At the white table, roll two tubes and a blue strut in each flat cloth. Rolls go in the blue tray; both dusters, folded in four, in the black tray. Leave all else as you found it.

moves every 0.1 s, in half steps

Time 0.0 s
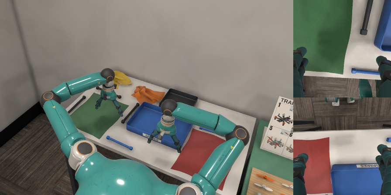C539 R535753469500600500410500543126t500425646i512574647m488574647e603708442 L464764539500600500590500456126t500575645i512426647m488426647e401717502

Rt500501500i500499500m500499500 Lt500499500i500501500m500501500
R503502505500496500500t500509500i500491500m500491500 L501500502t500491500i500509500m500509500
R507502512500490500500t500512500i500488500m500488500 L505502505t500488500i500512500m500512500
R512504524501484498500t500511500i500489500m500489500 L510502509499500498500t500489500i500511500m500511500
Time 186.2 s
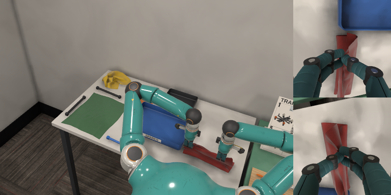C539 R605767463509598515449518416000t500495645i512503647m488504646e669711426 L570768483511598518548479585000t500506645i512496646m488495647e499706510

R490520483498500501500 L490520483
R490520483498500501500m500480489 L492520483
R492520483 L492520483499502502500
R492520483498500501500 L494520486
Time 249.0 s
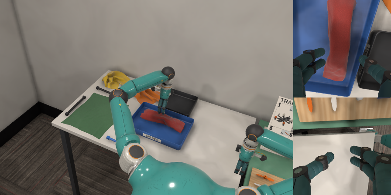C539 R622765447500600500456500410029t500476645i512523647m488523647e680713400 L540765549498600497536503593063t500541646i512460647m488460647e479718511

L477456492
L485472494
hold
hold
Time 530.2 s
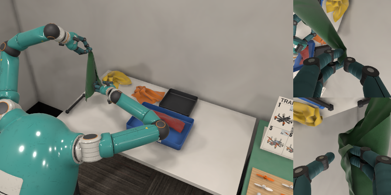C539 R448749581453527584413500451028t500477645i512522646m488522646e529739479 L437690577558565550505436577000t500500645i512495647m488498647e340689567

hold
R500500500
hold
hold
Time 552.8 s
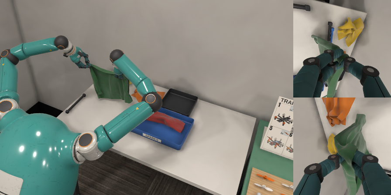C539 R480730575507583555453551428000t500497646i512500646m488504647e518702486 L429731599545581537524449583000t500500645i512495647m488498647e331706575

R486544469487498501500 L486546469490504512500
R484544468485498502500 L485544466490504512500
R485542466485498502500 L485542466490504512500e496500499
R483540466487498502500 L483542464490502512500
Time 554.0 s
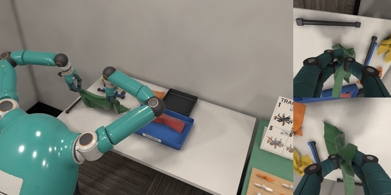C539 R468756551503596529456527414000t500497646i512500646m488504647e521707484 L417758574525595518538473588000t500500645i512495647m488498647e329711575

R480536461487500502500 L482538462490502512500
R480536461487498502500 L482536462491502510500
R482536462487498501500 L482536460493502510500
R481534463487500501500 L484534462493502510500
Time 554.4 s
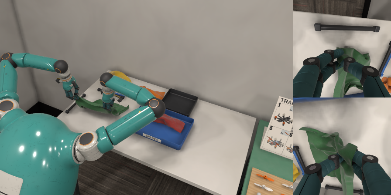C539 R465763544501598522456520412000t500497646i512500646m488504647e522709484 L413765567519597513541480589000t500500645i512495647m488498647e329713576

R481532463489500503500 L484532462491500510500
R483532464489498503500 L484530462493500509500
R485532466489498501500 L484530462493502509500e508502502
R485530466489500501500 L483530464493500509500
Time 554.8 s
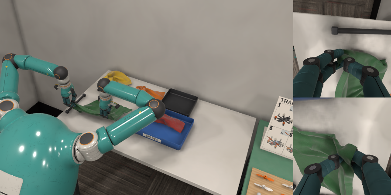C539 R460771535500599512456511411000t500497646i512500646m488504647e522712485 L409773557512599507543488589000t500500645i512495647m488498647e331714577

R482530468489500501500e495502509 L483528466493500509500
R483528470489500501500 L485526466493500509500
R485526471491500502500 L486524469494500507500
R487524471494500500500 L487524471496502505500
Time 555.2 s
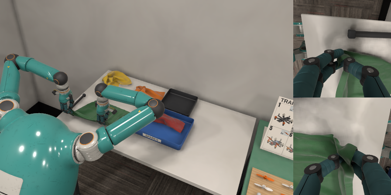C539 R457777528499600505456504410000t500497646i512500646m488504647e521713487 L405779550506600503544495590000t500500645i512495647m488498647e333715578

R487524473494500500500 L487522471496500505500
R486522475494500500500 L487522473496500505500
R488520476 L488522476496500505500
R490516478496500499500 L490518478499500504500
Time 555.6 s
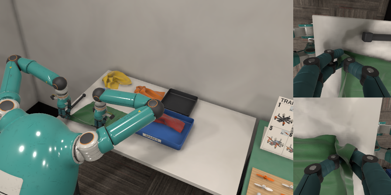C539 R454781523499600502456501410000t500497646i512500646m488504647e521715489 L403783545502600501544498590000t500500645i512495647m488498647e335718579

R491514481496500499500 L493516481499500504500
R495510488 L494510490
hold
R500500500
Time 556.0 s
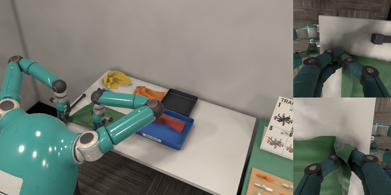C539 R453784520500600500456500410000t500497646i512501646m488504647e521716490 L401786542500600500544500590000t500500645i512495647m488498647e337718579

hold
hold
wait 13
L501502498t500478485i500520489m500520489
L501504498t500488491i500511493m500510493
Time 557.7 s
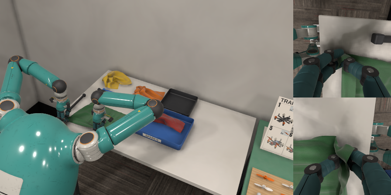C539 R453784520500600500456500410000t500497646i512501646m488504647e521716490 L401786542500600500544499590000t500500645i512495647m488498647e337719579

L500504500t500508498i500496498m500493498
L498504499t500515500i500486500m500483500
L496502499t500520502i500484501m500483501
L494500500t500522503i500484501m500482501
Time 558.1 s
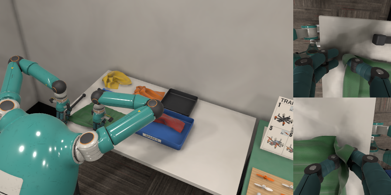C539 R453784520500600500456500410000t500497646i512501646m488504647e521716490 L401786541500600500544500590015t500516645i512483646m488484646e337719579

L494498500t500510501i500494500m500493500
L494498500i500499500m500498500
L491496502t500498500
L491492502
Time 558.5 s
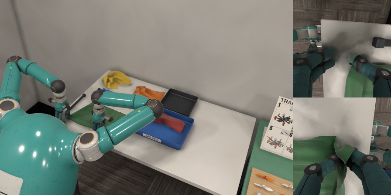C539 R453784520500600500456500410000t500497646i512501646m488504647e521716490 L399786542500600500544500590025t500522645i512479646m488479646e335719579

hold
L498498501
hold
hold
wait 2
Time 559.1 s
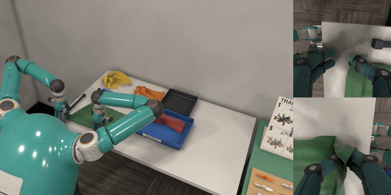C539 R453784520500600500456500410000t500497646i512501646m488504647e521716490 L399785542500600500544500590024t500521645i512480646m488480646e333718579

L498484501t500506500i500494500m500494500e495484495
L495470503
L495460503
L498460506499500502500i500498500m500498500
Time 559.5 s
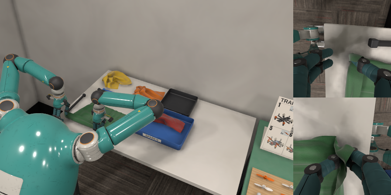C539 R453784520500600500456500410000t500497646i512501646m488504647e521716490 L398780542500600500544499590034t500526645i512475646m488474646e332715577

L507458512
L516456523
L525458536
L533462545
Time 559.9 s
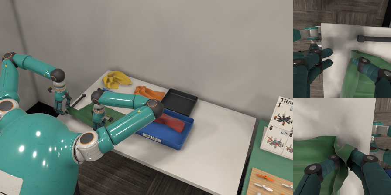C539 R453784520500600500456500410000t500497646i512501646m488504647e521716490 L401771547500600500544500590035t500527645i512474646m488474646e332711577

L538470548
L538480548e522492502
L538486548
L538490548
